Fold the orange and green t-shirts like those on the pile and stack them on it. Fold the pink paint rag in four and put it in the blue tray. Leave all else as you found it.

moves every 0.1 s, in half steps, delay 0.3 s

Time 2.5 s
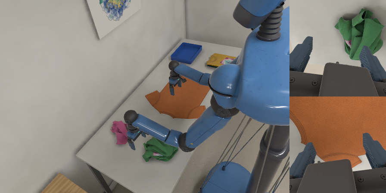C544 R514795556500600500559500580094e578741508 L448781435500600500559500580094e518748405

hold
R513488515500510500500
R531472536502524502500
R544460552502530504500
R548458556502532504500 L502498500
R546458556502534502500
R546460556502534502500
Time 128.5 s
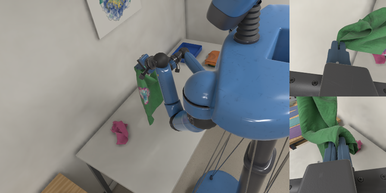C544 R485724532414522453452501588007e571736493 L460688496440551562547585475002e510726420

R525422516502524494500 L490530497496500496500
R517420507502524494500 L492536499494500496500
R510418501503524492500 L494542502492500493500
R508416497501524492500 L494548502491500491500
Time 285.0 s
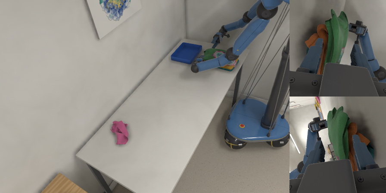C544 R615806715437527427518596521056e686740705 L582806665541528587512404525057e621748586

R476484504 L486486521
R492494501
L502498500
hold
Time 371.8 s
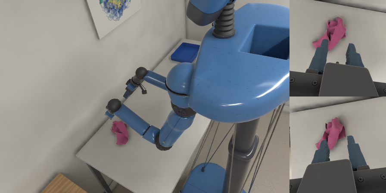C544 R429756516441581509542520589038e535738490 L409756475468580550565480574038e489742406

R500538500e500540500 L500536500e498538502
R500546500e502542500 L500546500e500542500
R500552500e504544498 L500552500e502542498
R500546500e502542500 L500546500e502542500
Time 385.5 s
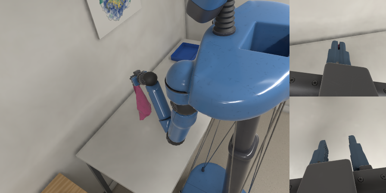C544 R510770534442580514538511592043e587743462 L448709501449547572582500558002e504741412

R450506466511492513500 L483498511
R448506466511492513500 L483498511
R448506468509490511500 L485498511
R450506468509490511500 L485500511
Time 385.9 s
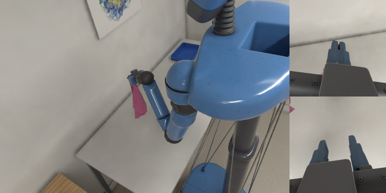C544 R499772527435574517532507595043e593742461 L445709504450547572582500557002e501740415

R450504468509492513500 L483500511
R454506470509492511500 L485498509
R471502482506496506500 L492498505
hold
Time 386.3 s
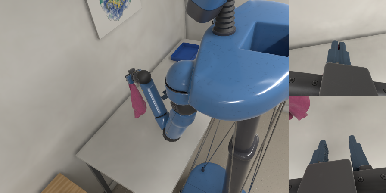C544 R487773520428567517525502597043e596742465 L441709506450547572582500557002e499739417

R500498498
hold
hold
hold
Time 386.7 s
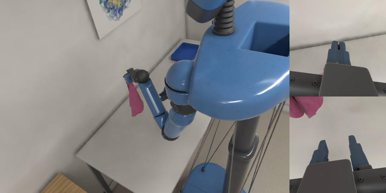C544 R483774517426565518523500597043e596742467 L440709507450547572582500557002e499739418

hold
hold
hold
hold
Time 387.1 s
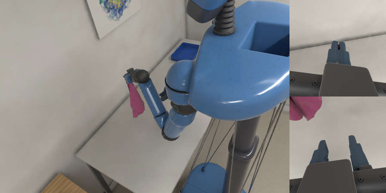C544 R484773517426564518523500597043e596742467 L440708507450547572582500557002e499739417

hold
hold
hold
hold
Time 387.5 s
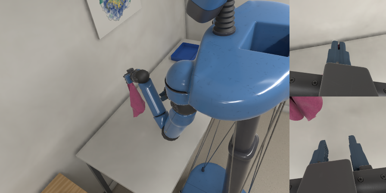C544 R484773517426564518523500597043e596742467 L440708507450547572582500557002e499739417

hold
hold
hold
hold
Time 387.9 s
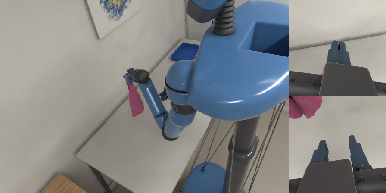C544 R484773517426564518523500597043e596742467 L440709507450547572582500557002e499739417

hold
hold
hold
hold
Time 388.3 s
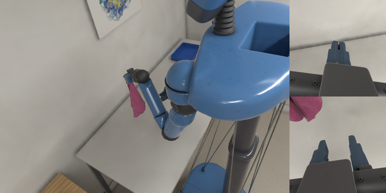C544 R484773517426564518523500597043e596742467 L440708507450547572582500557002e499739417

hold
hold
hold
hold
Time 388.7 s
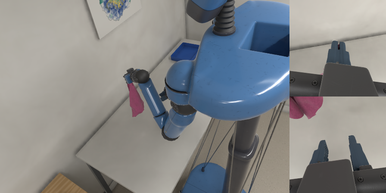C544 R484773517426564518523500597043e596742467 L440708507450547572582500557002e499739417

hold
hold
hold
hold
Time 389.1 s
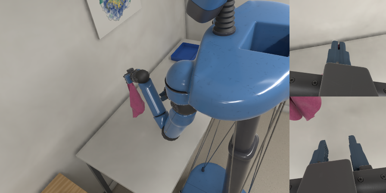C544 R484773517426564518523500597043e596742467 L440708507450547572582500557002e499739417

hold
hold
R497492508500490502500 L502500498500512500500
R497484516500480502500 L504500498500526500500
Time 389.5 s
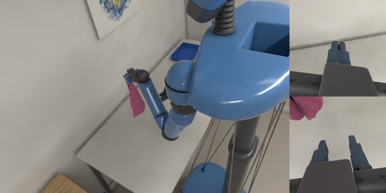C544 R484773517426564518523500597043e596742467 L440708507450547572582500557002e499739417

R495480518500476502500 L504500498500530500500
R493482515500476502500 L504500498500530500500
R495482516500478502500 L506500498500530500500
R497480518500478502500 L506498498500530500500
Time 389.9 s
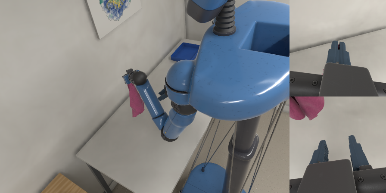C544 R483771520423563508511500599043e591744467 L441709507461547579590500544002e496739416

R497480518500478502500 L506498498500528500500
R497480518500478502500 L506498498500528500500
R497480516500478502500 L506500498500530498500
R495480516500478502500 L506500496500530498500
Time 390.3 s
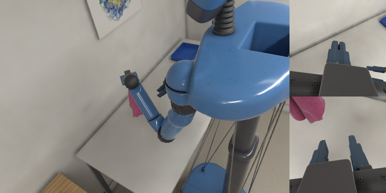C544 R482766524422562495494501600043e583745471 L442708506479547586597500523002e492738415

R495480518500478502500 L506498496500530500500
R497482518500478502500 L506500496500528500500
R499482518498478502500 L506500494500528500500
R497480516498476502500 L506500494500530500500
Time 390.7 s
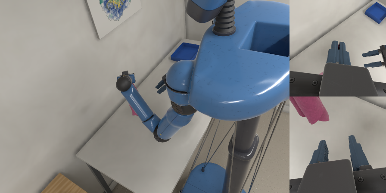C544 R481762527423561481477500597043e576746478 L443708506499547588600500501002e487736415

R497480516500476502500 L506500494500530500500
R497480518500478502500 L506500494500528500500
R499480518500478502500 L506498494500528500500
R499480516500478502500 L506498494500530500500
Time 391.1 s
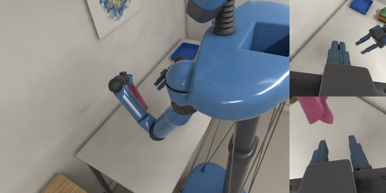C544 R480758531426559467460501592043e569745488 L445709505519547586598500479002e481733416

R499480516500478502500 L505500492500530500500
R499482516500480502500 L505500492500526500500
R499488510500488502500 L504498496500516500500
hold
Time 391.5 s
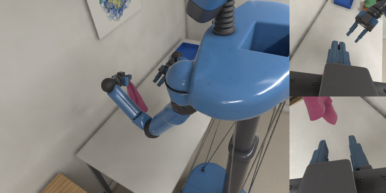C544 R480754535432558455445500583043e563743498 L446709503538547580591500458002e475729419

hold
hold
hold
hold
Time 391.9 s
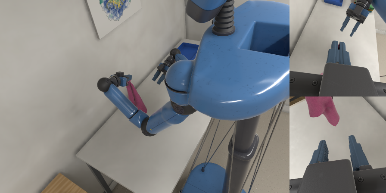C544 R480752536434557451440500580043e561741501 L446708503543547577587500451002e473728420

hold
hold
R500500500
L500500498
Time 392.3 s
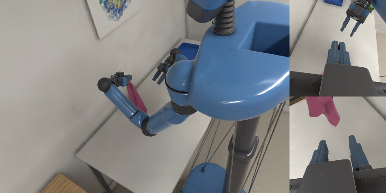C544 R480752536434557451440500580043e561741501 L446708503543547577587500451002e473728419

hold
hold
hold
hold
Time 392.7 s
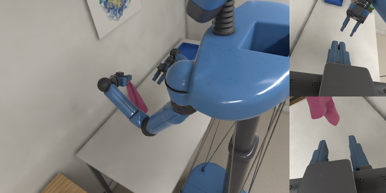C544 R480752536434557451440500580043e561741501 L446709503543547577587500451002e473728419

hold
hold
hold
hold
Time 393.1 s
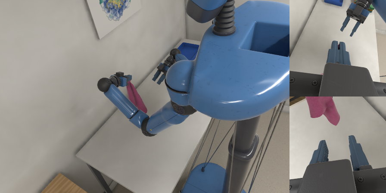C544 R480752536434557451440500580043e561741501 L446709503543547577587500451002e473728419

hold
hold
hold
hold
hold
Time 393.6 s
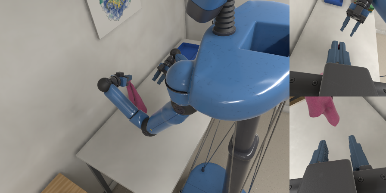C544 R480752536434557451440500580043e561741501 L446709503543547577587500451002e473728419

hold
hold
hold
hold
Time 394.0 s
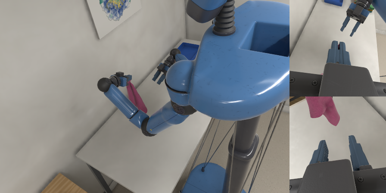C544 R480752536434557451440500580043e561741501 L446709503543547577587500451002e473728419

R496500498500498500491
R471506486500490500500
R444512472500482500500
R432514467500480500500
R432512467500480500500
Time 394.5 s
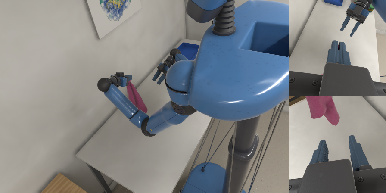C544 R479753536435557450439500579043e559741502 L446709503543547577587500451002e473728419

R434512467500480500500
R436514467500480500500
R436514467502480500500
R436512467502480500500
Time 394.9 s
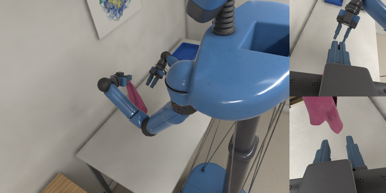C544 R464756528444557440427500569034e549737506 L446709503543547577587500452002e473728419

R434512467500480500500
R440512469500482500500
R463506481500490500500
hold
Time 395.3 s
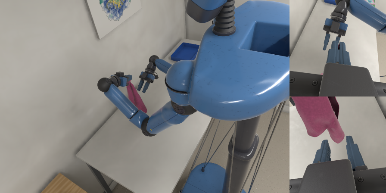C544 R449759521454557432417500556034e536730510 L446709503543547577587500452002e473728419

R502498500
hold
hold
hold
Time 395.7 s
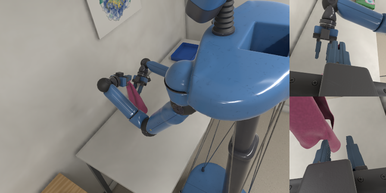C544 R442760518459557429414500550034e531727512 L446709503543547577587500451002e473728419

hold
hold
hold
hold
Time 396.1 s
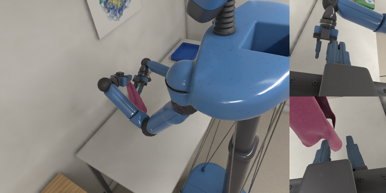C544 R443760518458557429414500551034e531727512 L446708503543547577587500451002e473728419

hold
hold
hold
hold
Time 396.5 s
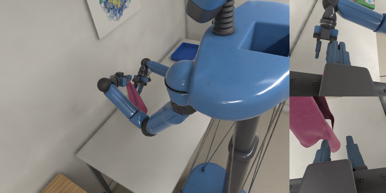C544 R443760518458557429414500551034e531727512 L446709503543547577587500451002e473728419

hold
hold
hold
hold
R485500483
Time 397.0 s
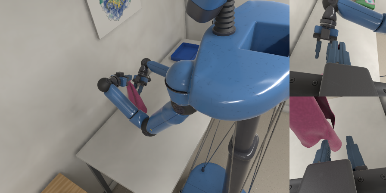C544 R443760518458557429414500551034e531727511 L446709503543547577587500451002e473728419

R470500468
R465500461
R467502461
R476504468
R484504475
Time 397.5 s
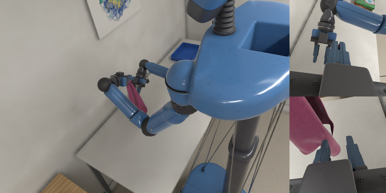C544 R437760512459557429414500551034e529726510 L446709503543547577587500451002e473728419

R486504477
R486504477
R486506479
R486506479
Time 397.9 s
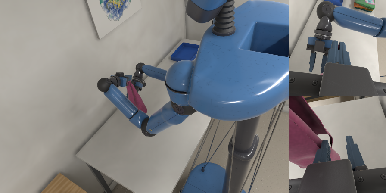C544 R433761506459557429414500551034e526725507 L446709503543547577587500451002e473728419

R489512481
R493518487
R496524494
R500526498
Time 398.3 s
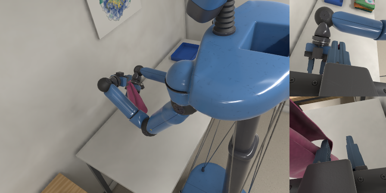C544 R430763501459557429414500551034e525725505 L446709503543547577587500451002e473728419

R500528498
R500526498
R500516500
R500504500
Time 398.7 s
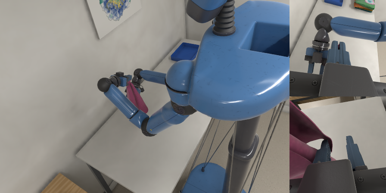C544 R429769500458557429414500551034e524724505 L446709503543547577587500451002e473728419

hold
hold
hold
hold
hold
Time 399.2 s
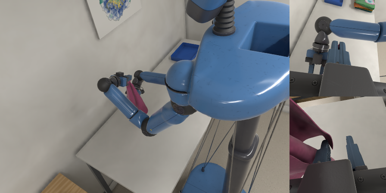C544 R429771500458557429414500551034e523724506 L446709503543547577587500451002e473728419

hold
hold
hold
hold
hold
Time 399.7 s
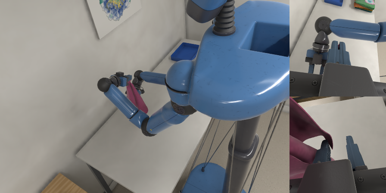C544 R429771500458557429414500551034e523724506 L446709503543547577587500451002e473728419

R503494490
R505492482
R505496486
hold
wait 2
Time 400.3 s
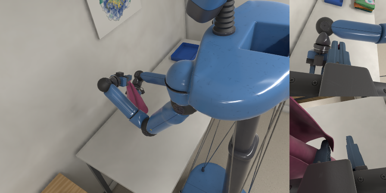C544 R430770498458557429414500551034e525726504 L446709503543547577587500451002e473728419

hold
hold
hold
R502498496500500500466
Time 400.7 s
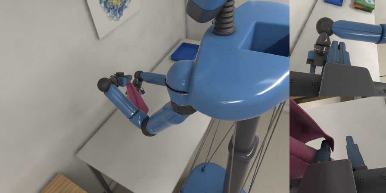C544 R430770498458557429414500551034e525726504 L446709503543547577587500451002e473728419

R504498496
R506500496
R506500496
R506500494
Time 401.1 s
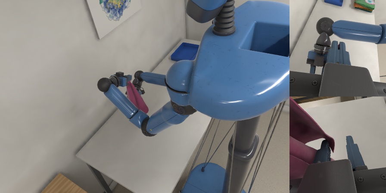C544 R430770497458557429414500551026e525726504 L446709503543547577587500451002e473728419

R506500496
R504500498
hold
hold
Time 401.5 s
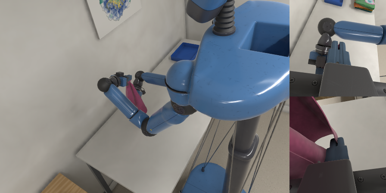C544 R431770497458557429414500551002e527727503 L446709503543547577587500451002e473728419

hold
hold
hold
hold
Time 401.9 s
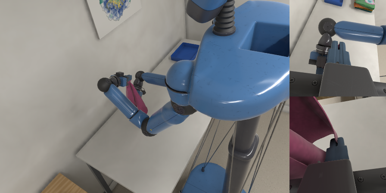C544 R432770497458557429414500551002e527728503 L446709503543547577587500451002e473728419

hold
hold
hold
hold
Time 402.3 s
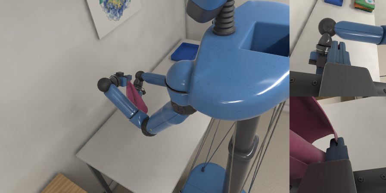C544 R432770497458557429414500551002e527728503 L446709503543547577587500451002e473728419

hold
hold
hold
hold
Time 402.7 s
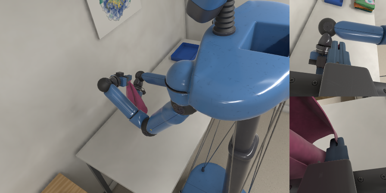C544 R431770497458557429414500551002e527728503 L446709503543547577587500451002e473728419

R501494508506500500500 L500504498497504514500
R503488516510500501500 L498508496496506528500
R504486520510502501500 L496508496496506532500
R504488522510502501500 L498508496496506532500
R502488520512500501500 L496508496496508532500
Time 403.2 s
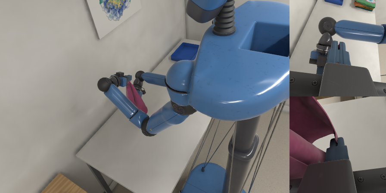C544 R432770498458559431414498551002e527728503 L446709502541551576586506450002e473728420

R502486520512500503500 L496510494496508532500
R502486520510502503500 L496510494496506532500
R502488520510502501500 L496508494496506532500
R502486520512502501500 L494506496496506532500
